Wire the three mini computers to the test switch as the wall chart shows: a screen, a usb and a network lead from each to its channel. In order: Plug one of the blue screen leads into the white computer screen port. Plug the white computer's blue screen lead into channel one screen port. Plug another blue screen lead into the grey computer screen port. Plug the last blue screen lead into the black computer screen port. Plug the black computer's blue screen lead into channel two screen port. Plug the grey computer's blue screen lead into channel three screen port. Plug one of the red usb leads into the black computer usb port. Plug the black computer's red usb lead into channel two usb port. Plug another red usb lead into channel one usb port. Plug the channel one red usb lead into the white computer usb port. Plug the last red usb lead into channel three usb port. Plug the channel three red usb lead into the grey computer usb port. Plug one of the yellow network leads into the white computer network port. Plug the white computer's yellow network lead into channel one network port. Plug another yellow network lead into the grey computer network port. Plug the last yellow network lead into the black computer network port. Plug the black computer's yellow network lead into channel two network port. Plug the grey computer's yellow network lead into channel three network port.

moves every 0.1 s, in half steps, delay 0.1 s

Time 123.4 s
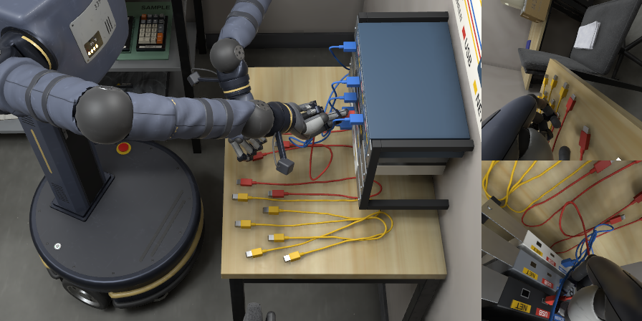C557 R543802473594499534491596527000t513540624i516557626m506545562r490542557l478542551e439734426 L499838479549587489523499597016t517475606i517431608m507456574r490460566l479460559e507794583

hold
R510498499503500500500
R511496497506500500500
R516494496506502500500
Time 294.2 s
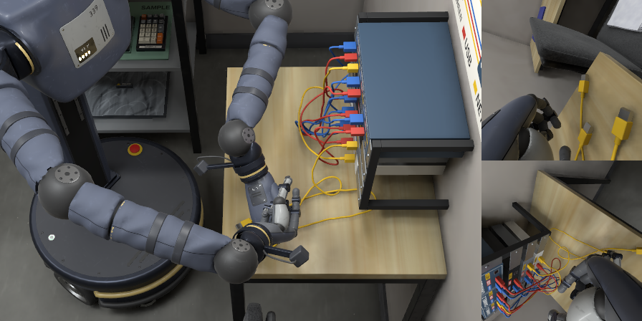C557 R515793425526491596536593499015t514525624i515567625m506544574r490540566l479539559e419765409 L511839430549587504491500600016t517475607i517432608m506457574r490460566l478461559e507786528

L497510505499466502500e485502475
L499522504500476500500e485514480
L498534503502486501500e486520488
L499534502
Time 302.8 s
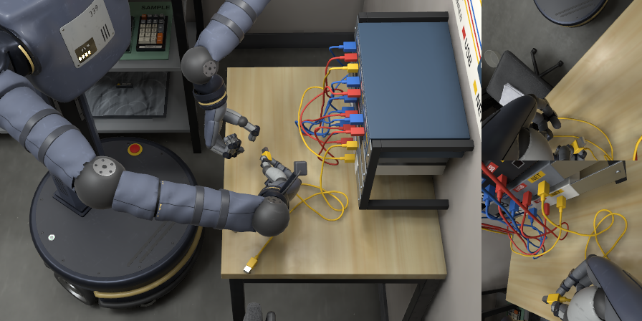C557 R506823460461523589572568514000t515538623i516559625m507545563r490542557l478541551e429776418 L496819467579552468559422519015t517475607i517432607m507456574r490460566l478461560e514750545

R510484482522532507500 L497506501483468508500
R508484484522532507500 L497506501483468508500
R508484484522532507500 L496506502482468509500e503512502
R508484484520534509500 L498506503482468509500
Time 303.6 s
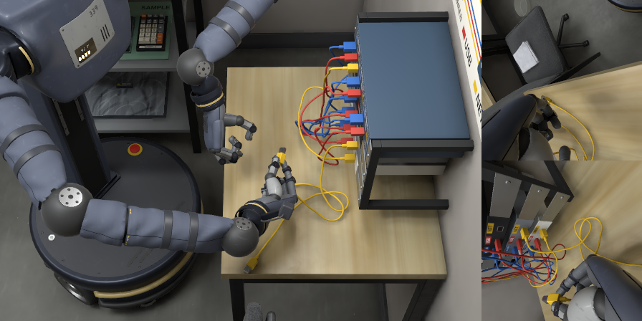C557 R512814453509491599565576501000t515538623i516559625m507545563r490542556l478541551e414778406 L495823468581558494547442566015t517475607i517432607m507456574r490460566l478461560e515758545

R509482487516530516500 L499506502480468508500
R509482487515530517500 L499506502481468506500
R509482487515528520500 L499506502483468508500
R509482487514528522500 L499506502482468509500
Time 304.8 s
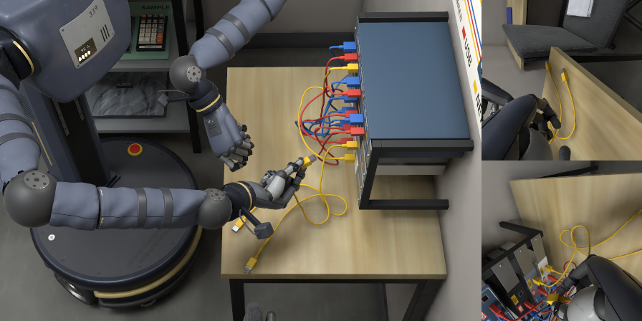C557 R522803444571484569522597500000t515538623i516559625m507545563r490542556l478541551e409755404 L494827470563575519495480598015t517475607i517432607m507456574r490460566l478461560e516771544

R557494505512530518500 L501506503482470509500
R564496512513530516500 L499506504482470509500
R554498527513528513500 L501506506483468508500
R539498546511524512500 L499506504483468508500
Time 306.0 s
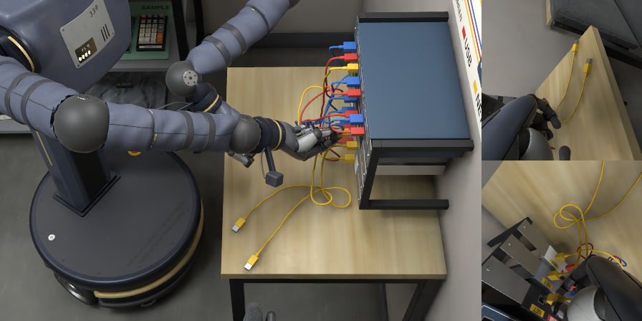C557 R540802463594493534503599512000t515538623i516559625m507545563r490542556l478541551e429739425 L494830472545587522456500590015t517475607i517432607m507456574r490460566l478461560e515780544

hold
R506498502497500501500
R512498503496500502500
R515498503
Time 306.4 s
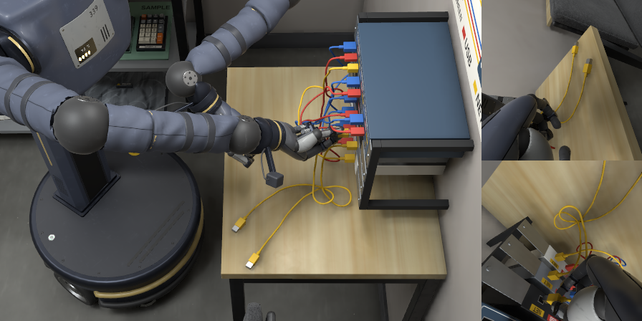C557 R541802462594494534503599511000t515538623i516559625m507545563r490542556l478541551e430739427 L494830472545587522456500590015t517475607i517432607m507456574r490460566l478461560e515780544

R514498500
R510500500
R508500498
R507500497
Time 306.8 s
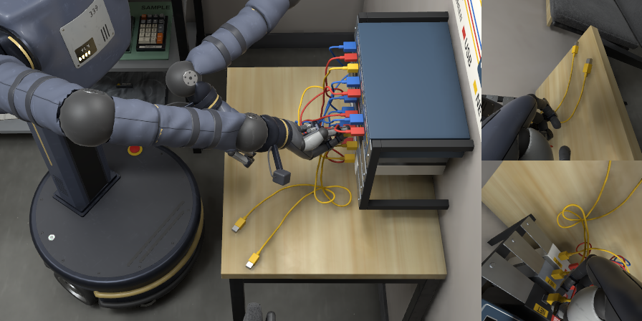C557 R543802463594495534502599510000t515538623i516559625m507545563r490542556l478541551e431739428 L493829472545587522456500590015t517475607i517432607m507456574r490460566l478461560e515780544

hold
hold
R508498498506500499500
R514496497508500498500
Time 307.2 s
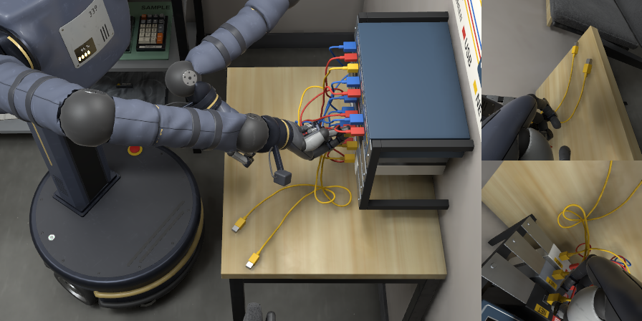C557 R544802463594495534502599511000t515538623i516559625m507545563r490542556l478541551e431740428 L493829472545587522456500590015t517475607i517432607m507456574r490460566l478461560e515780544

R521496495
R522498496
R527496496
R529496496
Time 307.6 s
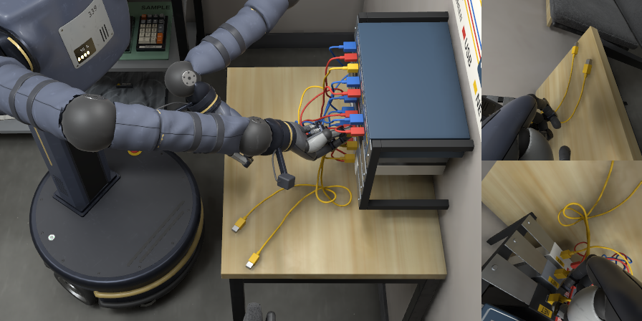C557 R545802462594493535502599514000t514538623i516559625m507545563r490542556l478541551e433742428 L493829472545587522456500590015t517475607i517432607m507456574r490460566l478461560e515780544

R526498498
hold
hold
hold
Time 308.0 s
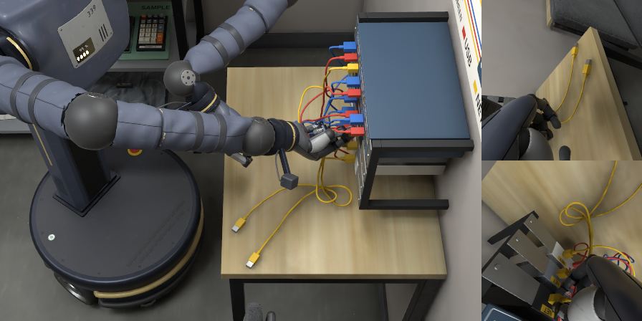C557 R546802462593493535502599514000t513538623i516559625m507545563r490542556l478541551e433742429 L493829472545586522456500590015t517475607i517432607m507456574r490460566l478461560e515780544

R513496499
R506496499
R500498500
R497498501t505531485i506469484r500501499l500501500
R497498501t504520492i504479491m500500502r500500501l500500501
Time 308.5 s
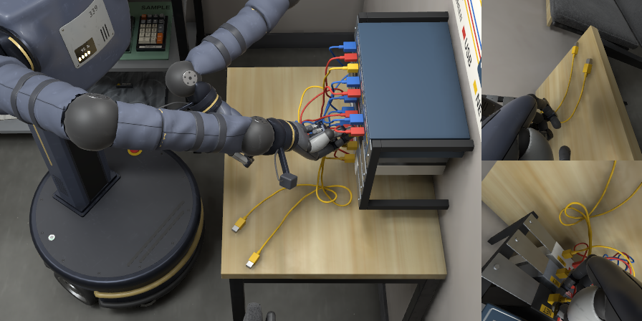C557 R546802462594493534502599514000t514538624i516559625m507545563r490542556l478541551e432742428 L494830472545587522456500590015t517475607i517432607m507456574r490460566l478461560e515780544

R497496501500502500500t502498499i501499498m500499507r500499506l501498505
Rt500482501i498514500m500499506r500498505l501498504
R499498497500502500500t499479501i497517500m500499508r500498508l501498506
Rt500479501i498517501m500499506r500499506
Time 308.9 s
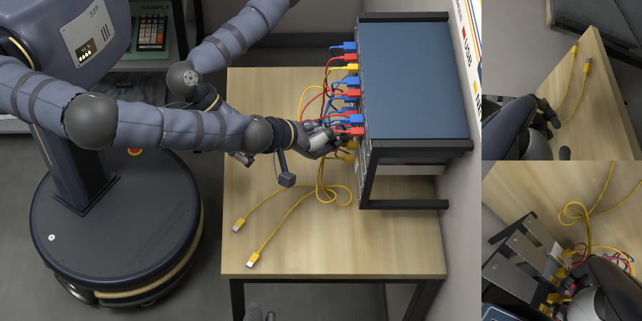C557 R546801462594493533502599514016t515525624i515569625m507544570r490540562l479539556e432741428 L494830472545587522456500590015t517475607i517432607m507456574r490460566l478461560e515780544

R496500499t500486499i499507500m500499506r500500506l500500504
R480500501498496499500i500501500m499501505
R461498500498492496500t500495499i500498500l500500501 L501500498
R440496496496488495500t500498500 L498502484500494500500
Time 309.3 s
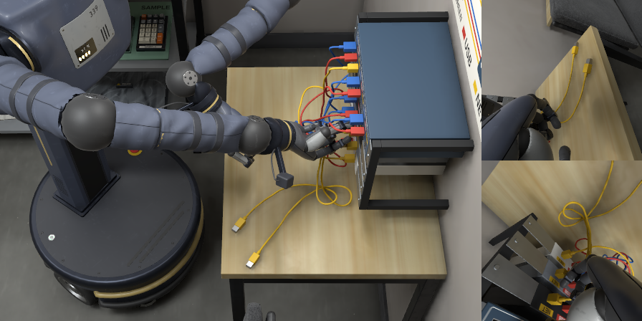C557 R543801462593493535503599513032t515513624i515577625m506543576r490540568l479539560e429741424 L494830472545587522456500590015t517475607i517432607m507456574r490460566l478461560e515780544

R430496493493486493500t499500500r500500499 L494506467500488500500
R430494489493484493500t499502500m500500499r500500498 L493514442500480500500e473510433
R438494484492480490500t499503500i500496500m500500498 L493518425501472498500e460510412
R452490475491476489500t499512501i500495500 L493520415501468498500
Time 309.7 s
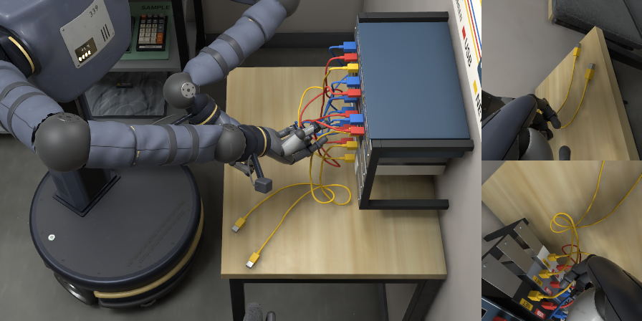C557 R529800461589490545506599509031t516513624i515576625m506544576r490540567l479539560e417742413 L493832463542587527446500584015t517475607i517432607m507456574r490460566l478461560e509782531

R465488466489474488500t499512501 L492520412500468500500
R474482460487470487500i500496500 L491520414498468499500
R482482456487468487500t500504500i500496500e468526473 L492518419498470499500
R487482452487466487500t500503499i500495499m500500499e479526481 L495516436498476499500
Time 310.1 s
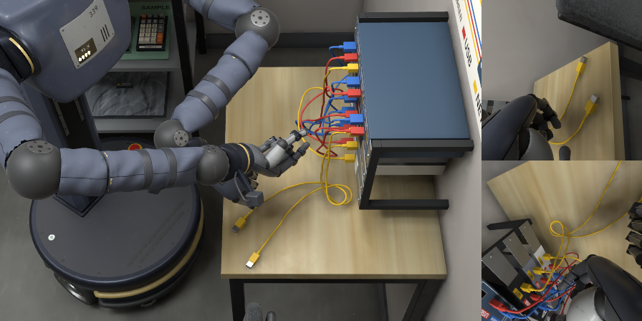C557 R521797454576487563514599503017t515525625i515571625m506544575r490540566l479539560e409747405 L491836445534586537427499568015t517475607i517432607m507456574r490460566l478461560e495786512

R487482455486466485500t501513497i502486497m501500497r500500497l500500498 L498510457498484499500
R486482454486468485500t500502500i500498500m501500500r500500499l501500500 L499504480498492499500
R488482458489468485500t501508498i501492498m500500499r500500498l500500498
R489484466489474488500t499493502i498506502m500500502r500500502l500500501
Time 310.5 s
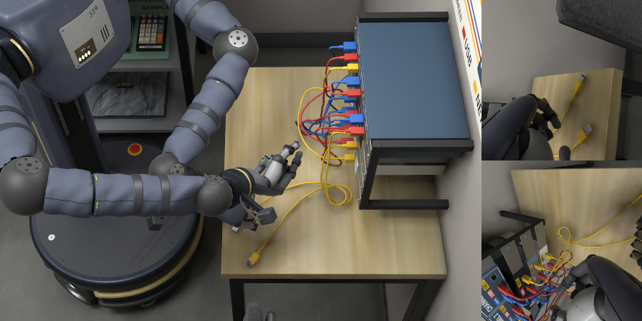C557 R517793444557487581525597498006t516532623i516563624m507544573r490540565l479539559e406753402 L490838437530586541420500560015t517475607i517432607m507456574r490460566l478461560e489787506

R492490476491480492500
R496494488t499493501m500500501
Rt500497500i500502500 L500500500
R501498503501500498500
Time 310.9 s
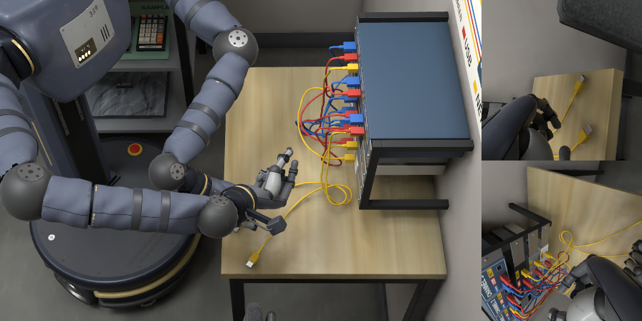C557 R515791440546489588530595497014t515526624i515567626m506544574r490540566l478539560e407754403 L490838437530586540420500560015t517475607i517432607m507456574r490460566l478461560e489787506

hold
hold
R500500500 L500516500499500502500
L500532500
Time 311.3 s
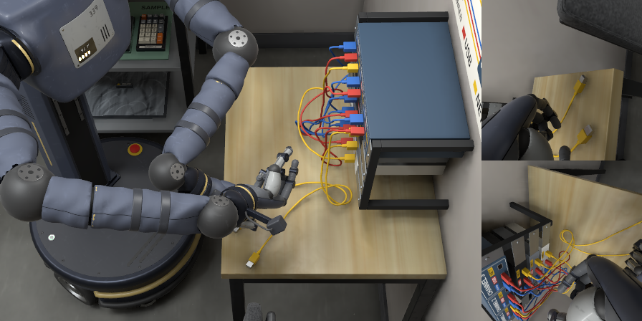C557 R516791440546488588531595497014t515526624i515568625m506544574r490540566l478539560e406755402 L490839437530587540420500560015t517475607i517432607m507456574r490460566l478461560e489787506

L500542500497500501500
L500542500497500501500
L499536502
L499524502t500496500i500504501
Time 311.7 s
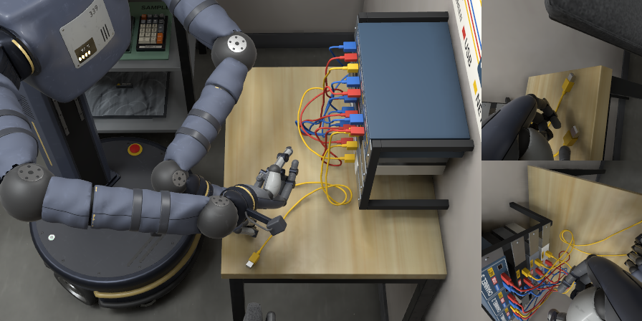C557 R516791440546488588530595497014t515526624i515568625m506544574r490540566l478539560e406755402 L490847437529587539420500560015t517475607i517432607m507456574r490460566l478461560e488792507

L498512499t500495500
Li500505500
L500500500501500498500i501505500
Lt501498500i501505500
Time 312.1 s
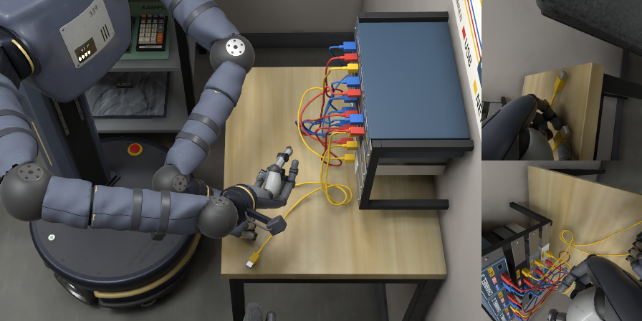C557 R516791440546488588530595497014t515526624i515568625m506544574r490540566l478539560e406755402 L490849437530587539420500560008t517470607i518437608m507456574r490460566l478461560e487793507

Lt500498500i500505500
Lt500497500i500505500
L499502502503500499500t500498500i500501500
Lt501497498i501504498m500500499r500500499l501499499
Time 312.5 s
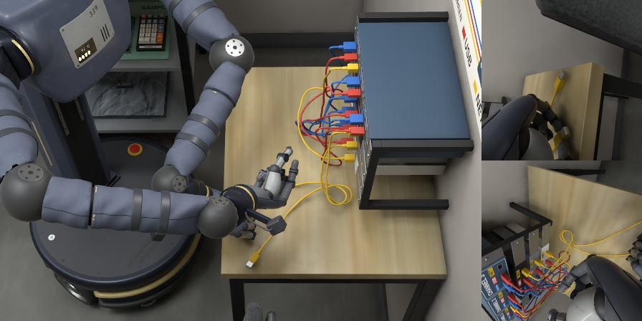C557 R516791440546488588530595497014t515526624i515568625m506544574r490540566l478539560e406755402 L490849437530587540420500560005t517468607i518441608m507456574r490460566l478461560e487793507

Lt501492495i502509495m500500497r500500497l501500497
L500498500t502488493i503513492
L500484500504506498500t501489494i502512493m500500497r500500497l501500497e505480496
L500470500508514498500t501489495i501512494m500500497r500500497l501499497e512474501
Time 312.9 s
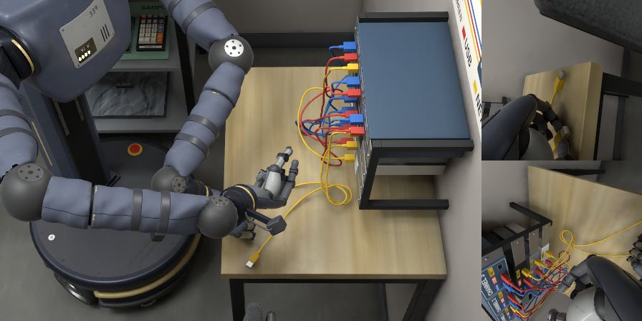C557 R516791440546488588530595497014t515526624i515568625m506544574r490540566l478539560e406755402 L490848437531586541421500562003t518467606i521442608m507456571r490460563l479461557e487791506

L501464503511522498500t500494497i499508496m500500497e517474504
L502466508514528497500t500495498i501507497m500500497r500500497l500500498e520478509
L502474511517530497500m500500497r500499497l500500498e519494515
L504486512517532497500m500500497l500500498e520502521
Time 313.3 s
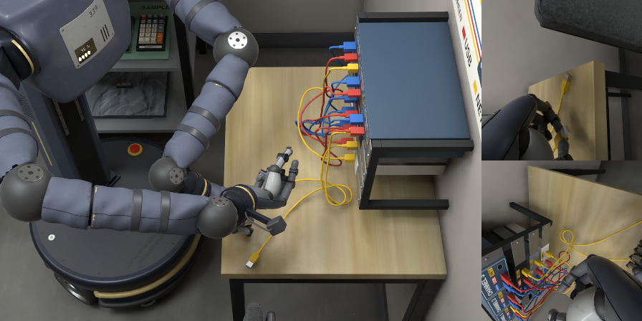C557 R516791440546488588530595497014t515526624i515568625m506544574r490540566l478539560e406755402 L491842438540582542432495573003t518467606i518441608m507456568r490460560l479460554e491787508

L504492515517532497500m500500497r500499498l500499498
L504492515518532498500e521500522
L504492515519534496500m500499498r500499498l500499499e519508522
L504492515518534495500
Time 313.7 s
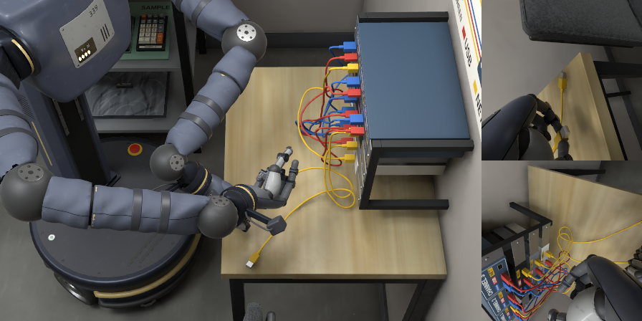C557 R516791440546488588530595497014t515526624i515568625m506544574r490540566l478539560e406755402 L492839441552575541452486586003t518467606i518441608m507456564r490459558l479460552e495788513

L504490515517532497500
L504490515517532497500m500500499r499499499l500499499
L506492516518532495500
L505492518518532495500
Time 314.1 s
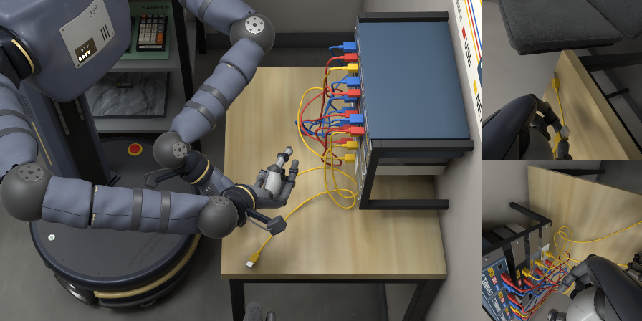C557 R516791440546488588530595497014t515526624i515568625m506544574r490540566l478539560e406755402 L494837445565567535476474594004t518467606i518441608m507455563r490458556l478458551e500785517

L505492518517532497500
L504490515518532498500
L506492516518532498500
L506492516517532497500
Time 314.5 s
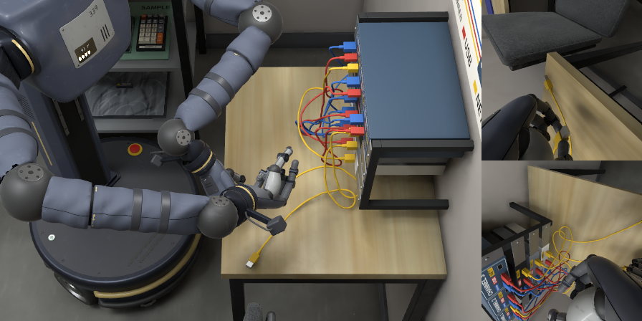C557 R516791440546488588530595497014t515526624i515568625m506544574r490540566l478539560e406755402 L495835447573562528496463593004t518467606i518441608m507455563r490458556l478458551e504781522

R499506502497494498500 L505492518517532497500
R497514505493486493500 L505490518518532495500e519470522
R496524509490476490500 L506490516518534495500
R494532508487470487500 L506492516518534498500
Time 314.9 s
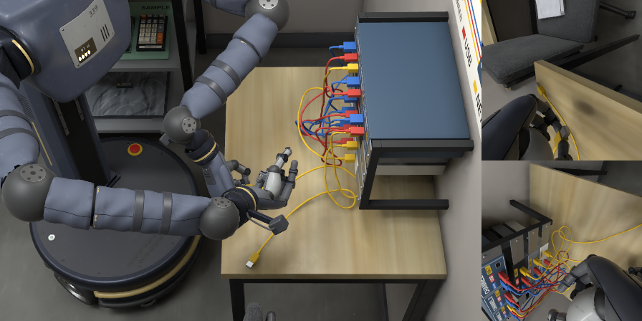C557 R515793441540490591534594496014t515526624i515568625m506544574r490540566l478539560e409758403 L496833451581556516516451586004t518467606i518441608m507455563r490458556l478458551e508776526

R493534510487468487500 L506492516518532498500
R494534513487468487500 L508490517517532497500
R493532514486468485500e533518520 L508490517518532495500
R493532514487468484500e536518522 L506492519518532495500
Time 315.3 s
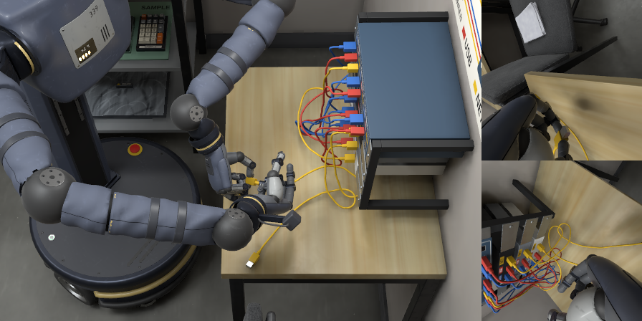C557 R513801443516496599544590497014t515526624i515568625m506544574r490540566l478539560e416763407 L498831454585553503535440572004t518467606i518441608m507455563r490458556l478458551e511771532

R494532513487468484500 L508490517517532497500
R494534513486468485500 L506490516518532498500
R494532513486468485500 L508490517518532498500
R493532514486468485500 L506490519517532497500i502508496r500499500
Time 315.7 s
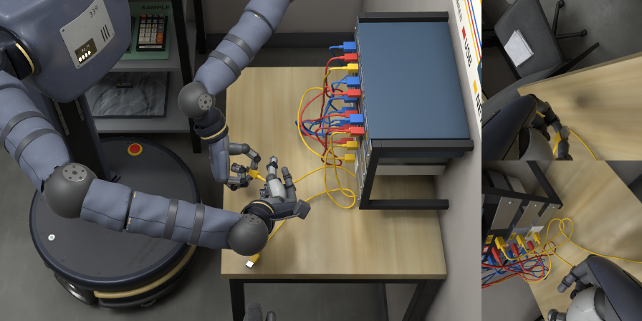C557 R510808446492506600555584499014t515526624i515568625m506544574r490540566l478539560e423768412 L499829457585551489549431553004t518467606i518441608m507455563r490458556l478458551e513767537

R492532516487468487500 L508490517518532495500
R493532517487468487500 L508490517518532495500
R493532514486468485500 L508490517518534498500
R493530514486468485500 L509490516518532498500e505476521
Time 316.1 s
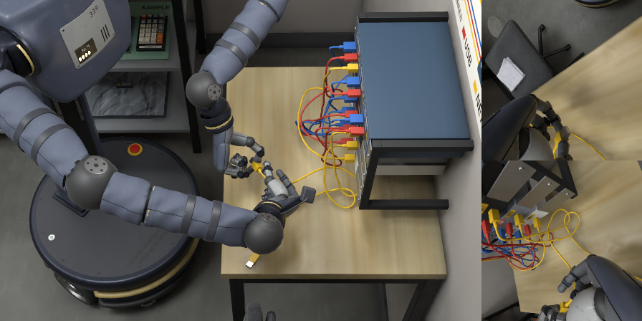C557 R508816449470517594563578506014t515526624i515568625m506544574r490540566l478539560e430772419 L501827460582551475557423530004t518467606i519441608m507455563r490457556l478458551e515762542

R494526513489474488500 L507492512514526497500e503478514
R496518509493482493500 L503494509509518497500
R498510503495490497500 L501498506
hold
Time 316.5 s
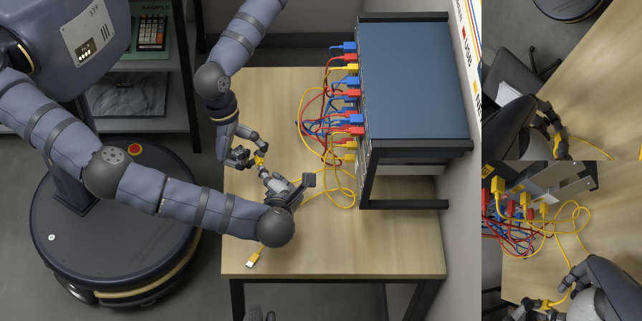C557 R506821451456527586567573512014t515526624i515568625m506544574r490540566l478539560e435774424 L502826462578552466559420513004t518467606i519442608m507455563r490457556l478458551e515759544

L500500500500500500500
hold
R498500503
R494502513499498497500
R489504524499496494500
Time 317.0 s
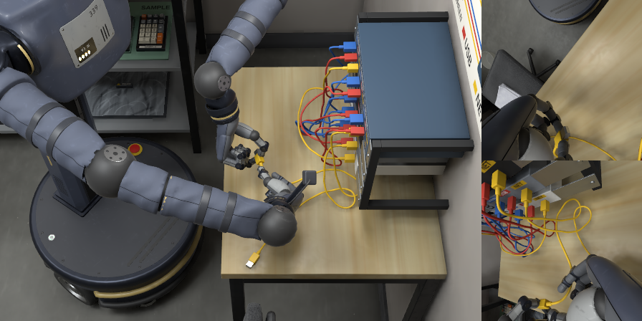C557 R506822452455527585567573512014t515526624i515568625m506544574r490540566l478539560e434773423 L502826462578552466559420513004t518467606i519441608m507455563r490457556l478458551e515759544

R486506531499496494500
R484506535499496494500t500504500i500497500
R484506530t500505500i500496500
R487506523t500505500i500496500
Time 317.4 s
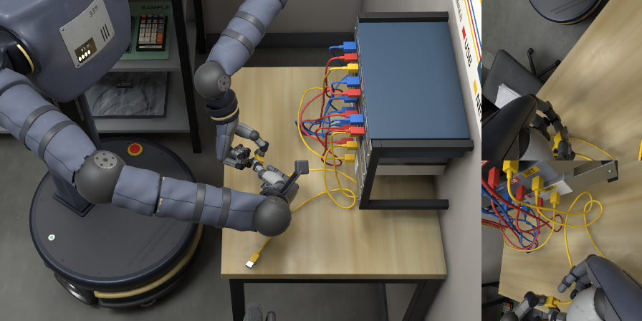C557 R502823458454530583570570513012t515528624i515566625m506544574r490540566l478539560e430772418 L502826462578552466559420513004t518467606i519441608m507455563r490457556l478458551e515759544

Rt500504500i500496500
R498502503t500504500i500496500e493508495
R499500502502502501500t500504500i500496500
Rt500504500i501495500
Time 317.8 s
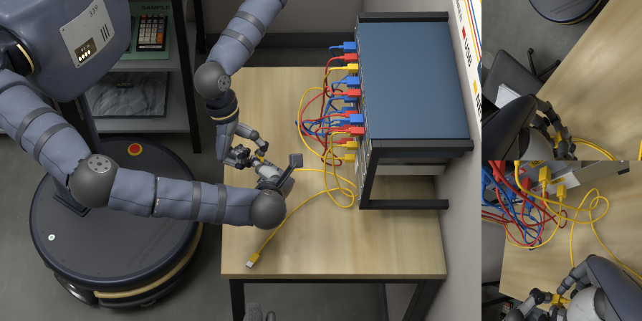C557 R501824460454530584570570513004t515533624i516562625m506544574r490540566l478539560e428773417 L502826462578552466559420513004t518467606i519441608m507455563r490457556l478458551e515759545

R500500500t500504500i499500500
Rt500506498i501494498
R499500502t502519493i503480493m500500498r500500497l500500498
R499500502503502499500t503531486i506469485m500500497l501500497 Lt500497499i500506497
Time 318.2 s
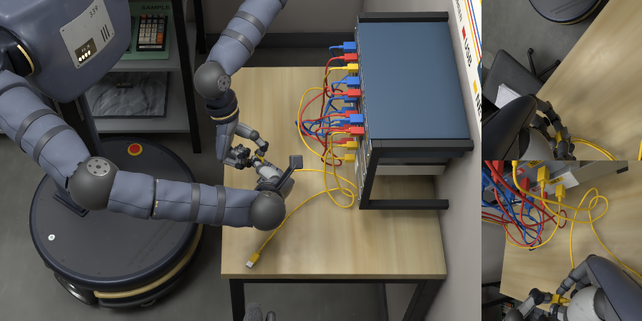C557 R501824460454529584570571513001t515535624i516560625m506544574r490540566l478539560e428773417 L502826462578552466559420513004t518467606i519441608m507455563r490457556l478458551e515759545

Rt504533483i507466482m500500497r500500497 Lt500499500i500502499
R498500499500500500500m500500497r500500497l501501497 L500500500500502500500t500501500i500499500
Rm500500497r500500497 Lt500502500i500498500
Rm500500497r500500497l501500498 Lt500504500i500496500
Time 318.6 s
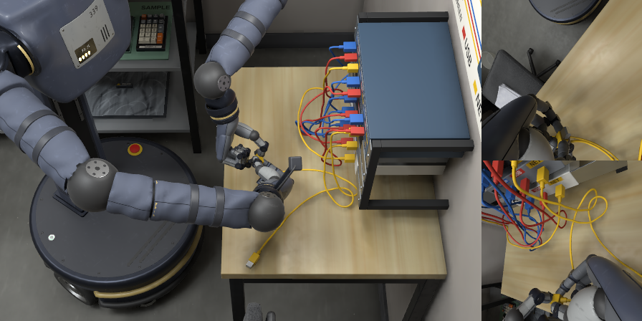C557 R501824460455529585570570513000t515537624i516558625m506544571r490540562l479540556e428773417 L502825462578552465559420512005t518468607i519440609m507455563r490457556l478458551e515759545

Rm500500497r500500497l500500498 Lt500505500i500496500
L497498501498502499500t499506500i499492500m500501505r500502504l500502504
Rt505533484m500500497r500501497l500500498 L487492505t500503499i499494499m500502507r500501504l500501503
L476484510500500500500m500502508r500502507l501502506
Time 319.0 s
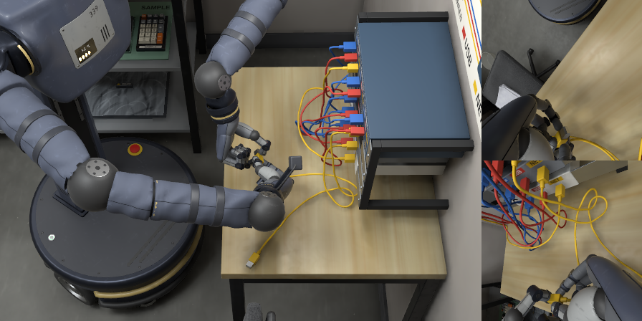C557 R501824460455529585570570513000t515537624i516558625m507544568r490540559l479540554e428773417 L501825462578552464559420512014t517474607i518434608m507456565r490458558l478459553e515759545

Rm500500497l500501498 L467476516502498501500t499500500m499500506
Rt504533484m500500497r499501498 L462474517t499500500i499500500m499499505r500500504l500500503
L467478514500498500500r500500502l500500502
L477484509r500500502l500500502
